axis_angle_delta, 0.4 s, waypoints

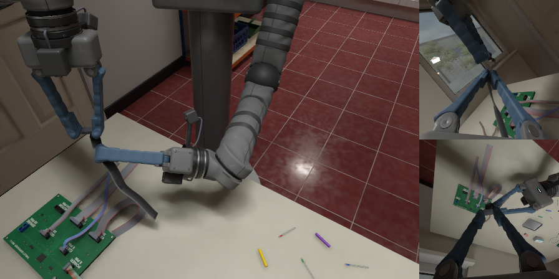R 592 -121 254, 16 1 -99, -22 97 -3, 21. L 603 -100 203, 28 -92 29, -54 -40 -74, 0. Camera 913 159 593, -69 -13 -71, -17 98 -1

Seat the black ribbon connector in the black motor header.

right position: 0.0 0.1 -0.1; gripper: 1.2
left position: -1.6 0.0 -0.9; rotation: -0.25 0.97 0.02 34.9
